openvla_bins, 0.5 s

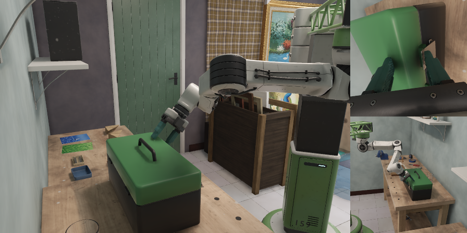R -57 93 1017, -58 81 -7, 69 54 49, 57. Camera 533, -1 -96 -27

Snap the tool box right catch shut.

138 121 123 127 110 140 221
